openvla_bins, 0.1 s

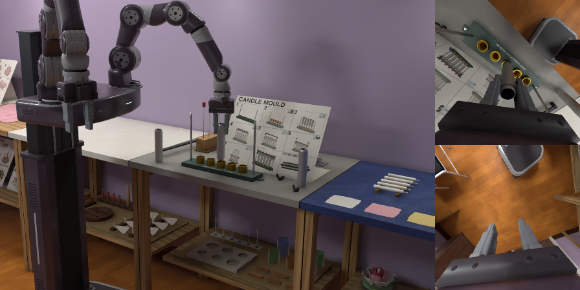R -376 -51 1447, -1 96 27, 76 -16 63, 47. L 14 -55 2051, -2 96 26, -100 -4 7, 31. Base. Camera 649, 1 -97 -26

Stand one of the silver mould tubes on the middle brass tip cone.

128 128 128 128 128 128 127 129 130 129 128 128 128 57 128 128 128
